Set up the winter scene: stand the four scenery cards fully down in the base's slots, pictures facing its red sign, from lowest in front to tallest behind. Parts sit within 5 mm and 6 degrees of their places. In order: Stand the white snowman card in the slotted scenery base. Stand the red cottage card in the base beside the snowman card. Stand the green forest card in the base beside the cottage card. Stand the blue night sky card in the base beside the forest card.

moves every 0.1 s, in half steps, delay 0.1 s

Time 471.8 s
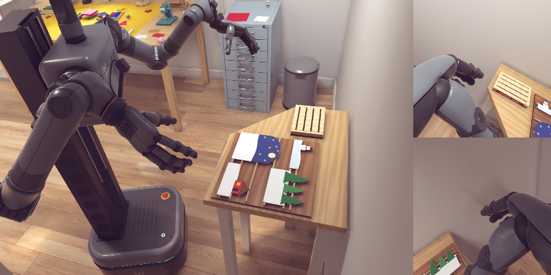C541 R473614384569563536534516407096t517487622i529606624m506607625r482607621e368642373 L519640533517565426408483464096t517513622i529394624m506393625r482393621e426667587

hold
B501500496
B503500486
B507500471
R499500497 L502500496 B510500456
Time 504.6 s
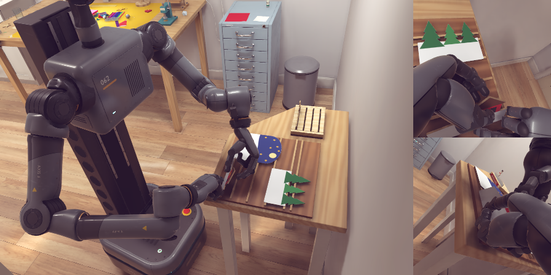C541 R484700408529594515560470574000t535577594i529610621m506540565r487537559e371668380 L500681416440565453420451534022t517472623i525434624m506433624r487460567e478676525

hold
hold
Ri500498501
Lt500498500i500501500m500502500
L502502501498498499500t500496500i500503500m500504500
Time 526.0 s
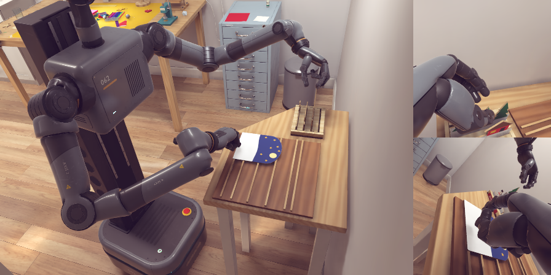C541 R500686445528595514561471574000t535577594i530610620m506540565r487537559e398669382 L575658492475570434406499535021t517472623i525434625m506435624r487460566e485660559

L438486450518506530500
L437486452518504530500
L435492451518504530500
L436498449518506530500
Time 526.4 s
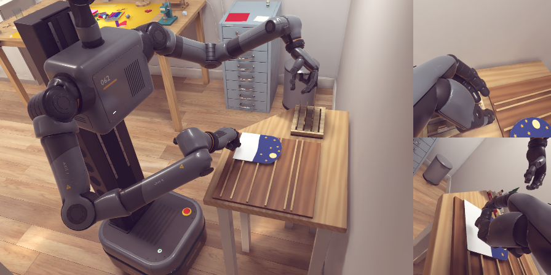C541 R500686445528595514561471573000t535577594i530610620m506540565r487537559e398669382 L561655482457571445411474536021t517472624i525434625m506435624r487460567e488656559

L436504449518506530500
L438508450518506530500
L440510451518506530500
L444508455517504527500
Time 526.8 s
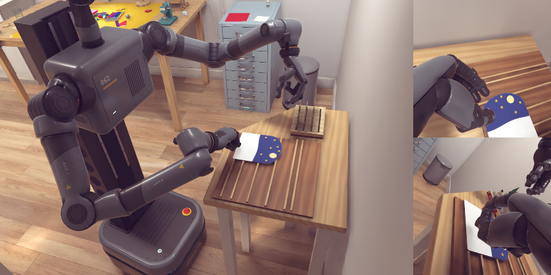C541 R500686445528595514561471574000t535577594i530610620m506540565r487537559e398669382 L546656471439566457421449534021t517472624i525434625m506435624r487460567e492654555

L458506467512504520500e516486486
L474504477507502513500e513484498
L489502492
L496500498
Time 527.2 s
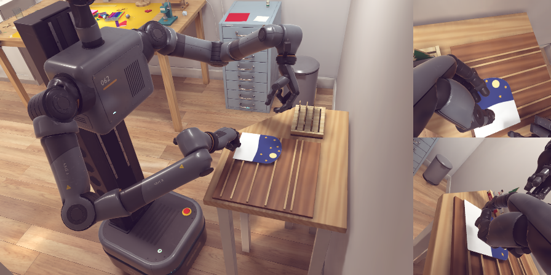C541 R500686444528595514561471573000t535577594i530610620m506540565r487537559e398669382 L538658465430561463429436530021t517472624i525434625m506435624r487460567e496651551

hold
hold
R498522499
R496544500500498500500
R495550502501498498500
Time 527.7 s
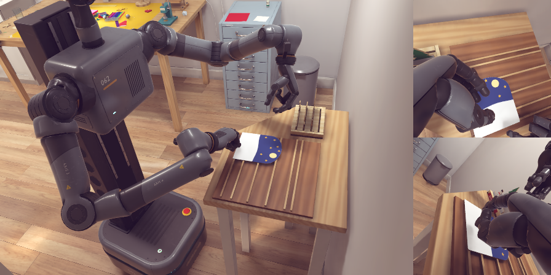C541 R500688444528595514561471573000t535577594i530610620m506540565r487537559e397670382 L538658465430561463429436530021t517472624i525434625m506435624r487460567e496651551

R497544501
R498530499
R500518500
R500512500
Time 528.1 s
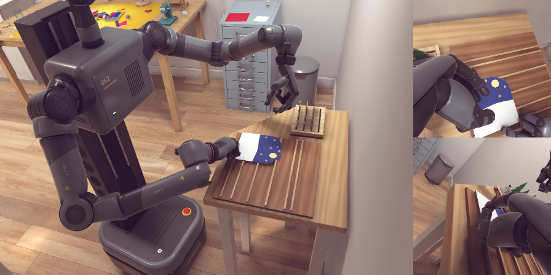C541 R499697444529595514560470574000t535577594i530610620m506540565r487537559e394672384 L537658465430561463429437530021t517472624i525434625m506435624r487460567e496651551

R500512500
R497512501
R495512502
R494512503
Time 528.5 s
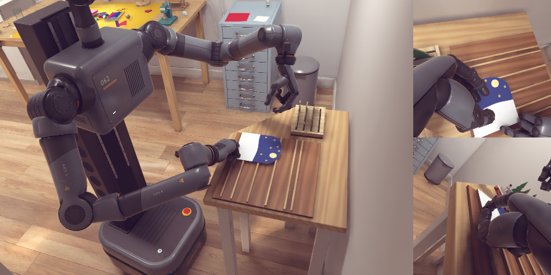C541 R499699444530594515560469574000t535577594i530612619m506540565r487537559e393673385 L537657465430561463429437530021t517472624i525434625m506435624r487460567e496651551

R490512506
R488510505
R489510503
R492508503
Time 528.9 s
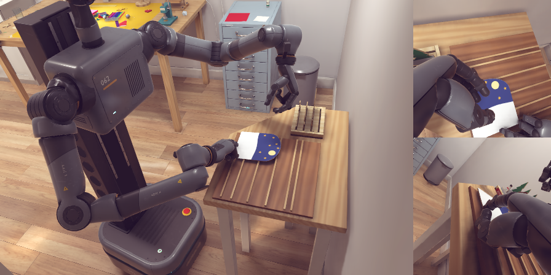C541 R498700445530594515560469573000t535577594i530615618m506540565r487537559e391673385 L537658465430561463429437530021t517472624i525434625m506435624r487460567e496651551

Ri499494503
Ri499494503
Ri499493503
hold
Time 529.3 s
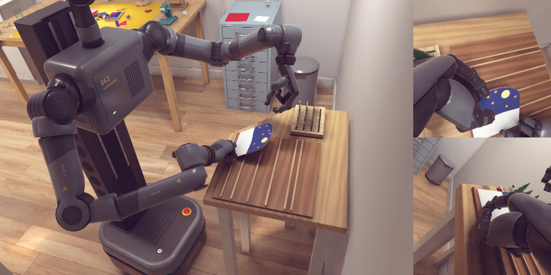C541 R497700446530594515560469574000t535577594i530612620m506540565r487537559e391673385 L537658465430561463429437530021t517472624i525434625m506435624r487460567e496651551

hold
Ri499493503 L505510496501500503500
L509522491502502505500
L515540483503502511500
Ri500495502 L519554476504500513500
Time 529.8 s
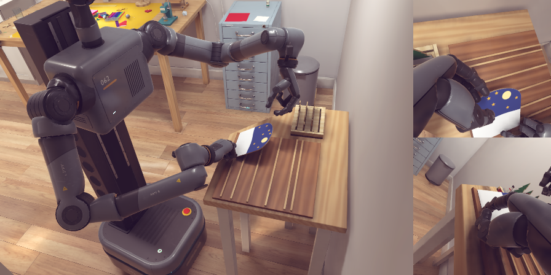C541 R497700446530594515560469574000t535577594i530611621m506540565r487537559e391673385 L539661464428559464431434530021t517472624i525434625m506435624r487460567e496651550

L516558474504500513500
L508554480503500511500
Ri500496501 L492544489503500506500
L478532495
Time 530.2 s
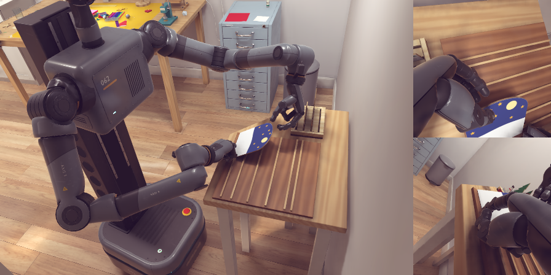C541 R497700446530594515560469574000t535577594i530611621m506540565r487537559e391673385 L541672459422553466438427529021t517472624i525434625m506435624r487460567e498653543

L469524500
Ri499494502 L468520501499500502500
Ri499493502 L477514501
L487508502
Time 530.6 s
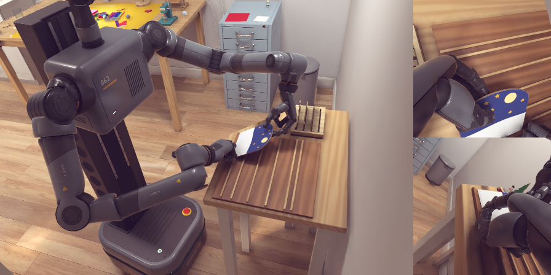C541 R497700446530594515560469574000t535577594i530611620m506540565r487537559e391673385 L534678459421552467439426528021t517472624i525434625m506435624r487460567e494657546

L495504502
Ri499493502
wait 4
L501502498
hold
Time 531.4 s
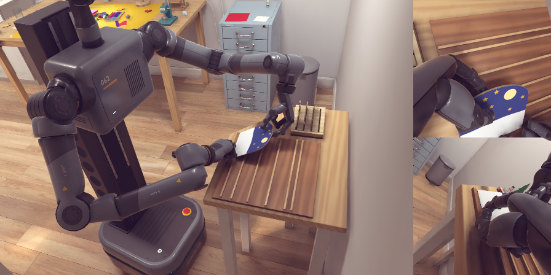C541 R497700446530594515560469574000t535577594i529610620m506540565r487537559e391673385 L533678460421552467439426528021t517472624i525434625m506435624r487460567e493658547

hold
L503500499
hold
Lt500496500i500503500m500502501
L500500500501498498500t500494500i499505500m500504501
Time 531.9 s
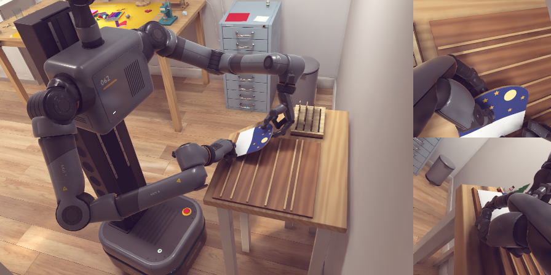C541 R497700446530594515560469574000t535577594i529610620m506540565r487537559e391673385 L534678459421552467439426528021t517472624i525434625m506435624r487460567e493658546

Lt500494500i499505500m500505500
L502502501t500494500i499506500m500506500
L503502499t500494500i499506500m500506500
Lt500494500i499506500m500505500
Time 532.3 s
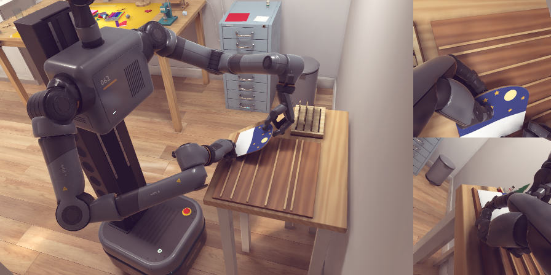C541 R497700446530594515560469574000t535577594i529610620m506540565r487537559e391673385 L534679460422553466438426528009t517466624i525440625m506440625r487460567e493658547

Lt500494500i499506500m500506500
Lt500498499i500502499m500501499
Ri499494503 Lt501490496i500506497m500504497r500500499
Lt502480491i499511495m500508495r500500497
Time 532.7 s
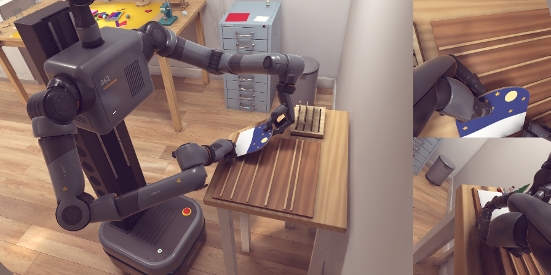C541 R497700446530594515560469574000t535577594i529610620m506540565r487537559e391673385 L534679459422553466438426528000t517462625i524444626m506446625r487460567e493658547

R500506496 Lt503474488i499514494m500511494
R497500496i500495502 Lt503476489m500510495r500500497
R493492496i500496501 L503498499i499514494r500500497
R488478494i500496501 L505492498r500500497
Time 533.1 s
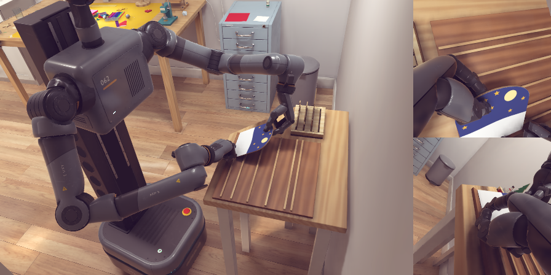C541 R496700446530594515560469574000t535577594i529608622m506540565r487537559e391673385 L534679459422553466438426528000t517459623i524444625m506447623r487460564e493658547

R481462488i500499500 L511482497r500500497
R478450468i500503499 L521470495499500497500
R478442448i501505498 L532460490497500494500r500499497
R480438431 L550456486495500484500
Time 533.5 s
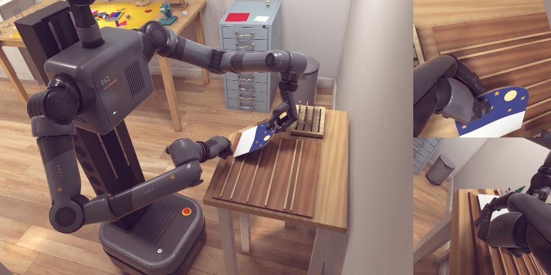C541 R493692442529595514560470574000t535577594i529606622m506540565r487537559e388671381 L536675459423553466438427528000t517459623i524445625m506447623r487460560e495656545

R481436420 L567454483492498476500
R481438420 L579456482489498469500r500499498
R480442426499500502500 L584458481489498465500
R485456443 L585458479487498464500
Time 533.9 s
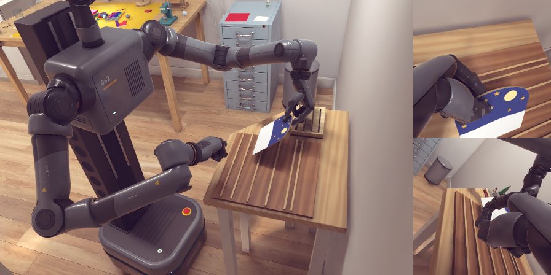C541 R488678426529595514561470574000t535577594i530610621m506540565r487537559e382664374 L551666455432563462426440531000t517459623i524445625m506447623r487458558e500650540

R492470464 L585456479487498464500
R498486483 L586458482488498462500
L585460483487498464500
L576468497489498469500
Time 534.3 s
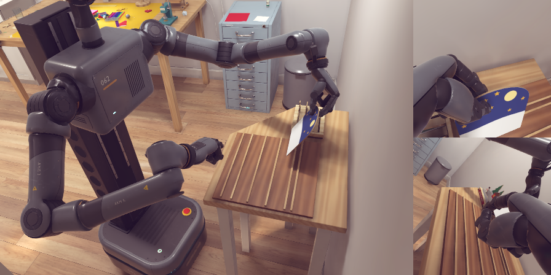C541 R486671417529595514561471574000t535577594i530610621m506540565r487537559e380660371 L570656451451575455413465535000t517459623i524445625m506447623r486458556e505644534

L564478515492498476500
L548494546495498484500
L536504570
L529510583
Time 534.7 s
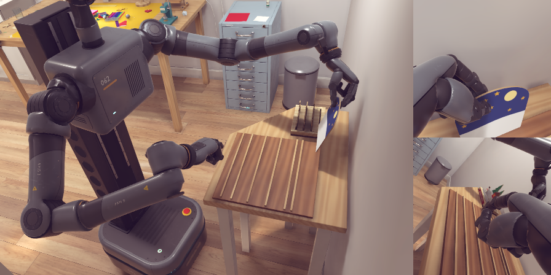C541 R486671417529595514561471574000t535577594i530610621m506540565r487537559e380660371 L585652454466580451408483536000t517459623i524445625m506447623r486458556e506640533

L527512586
L525514585
R498500499 L526512584
L523512577
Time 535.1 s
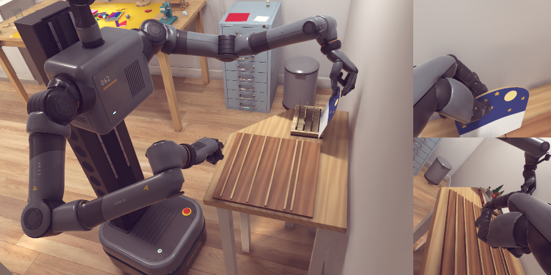C541 R486671417529595514561471574000t535577594i530610621m506540565r487537559e380660371 L591654472467580450408484536000t517459623i524445625m506447623r486458556e505640540

L520508567
L513506545
L508502524
hold
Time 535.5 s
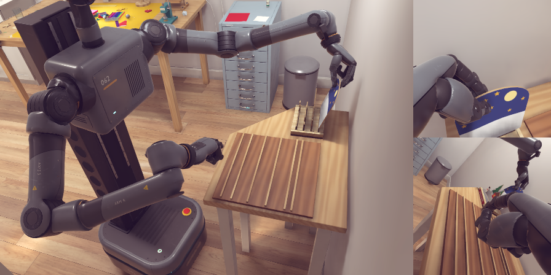C541 R486671417529595514561471574000t535577594i530610621m506540565r487537559e380660371 L596656487466580450408484536000t517459623i524445625m506447623r486458556e505638543

hold
hold
L497508501501500498500
L496516500
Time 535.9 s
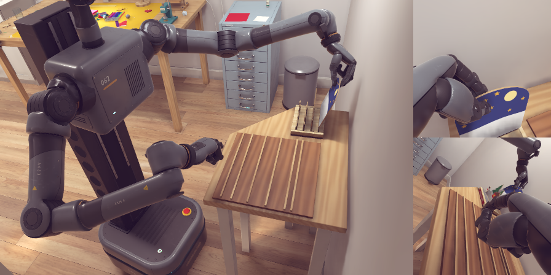C541 R486671417529595514561471574000t535577594i530610621m506540565r487537559e380660371 L596656488467580450408484536000t517459623i524445625m506447623r486458556e505638543

L497518501499498497500
L497516501
L497512501
L500508500
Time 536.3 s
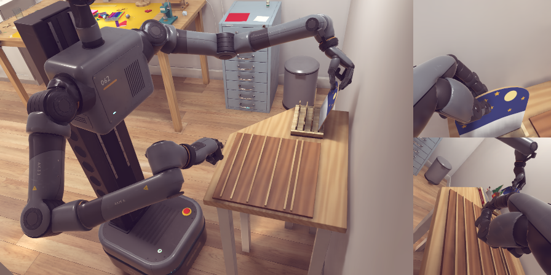C541 R486671417529595514561471574000t535577594i530610621m506540565r487537559e380660371 L595660488468580450407485535000t517459623i524445625m506447623r486458556e504640545

L504504497
L506502497
L502502501
L494502503
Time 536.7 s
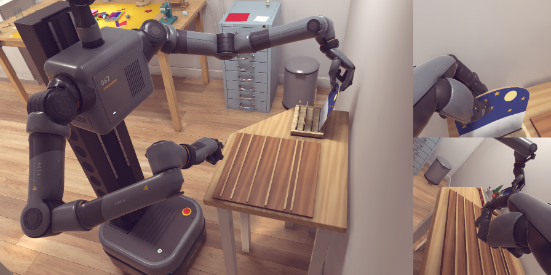C541 R486671417529595514561471574000t535577594i530610621m506540565r487537559e380660371 L596661487468580450407485535000t517459623i524445625m506447623r486458556e504640544

L487500504499500497500e488508523
L483500507497500492500t504477490i499515494r500499500
L483498507496500487500
L483500507493500483500
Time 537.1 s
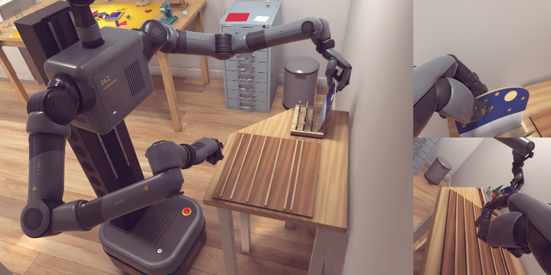C541 R486671417529595514561471574000t535577594i530610621m506540565r487537559e380660371 L593662488472581449407490535000t517459623i524445625m506447623r486457556e502642548

L477500509493500478500
L472502510492500476500
L475504509492500480500
L480506508494500486500
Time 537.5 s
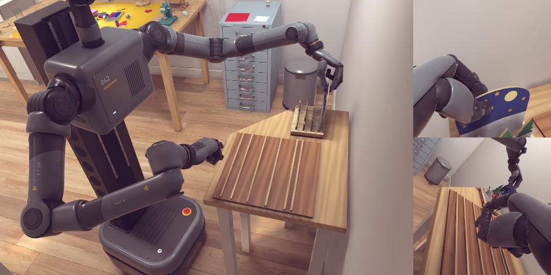C541 R486671417529595514561471574000t535577594i530610621m506540565r487537559e380660371 L589662490485582444407507535000t517460623i524445625m506447623r486457556e494650557

L487508502496500491500
L493508501
L497504501
L499502502500502500500
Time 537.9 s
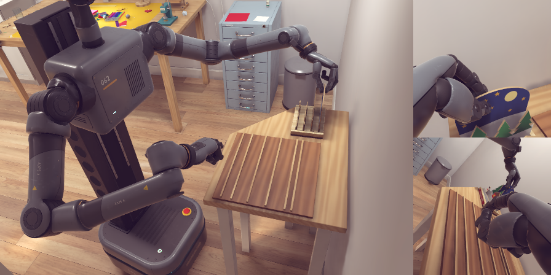C541 R486671417529595514561471574000t535577594i530610621m506540565r487537559e380660371 L587663491490581442407513535000t517460623i524445625m506447623r486457556e489654561

L500502500
L500502500500500500500
Lt503482493i499511496m500507497
Lt501494498i500504499m500503499
L501504498t500501500i500499500m500499500
Lt500501500i500499500m500499500
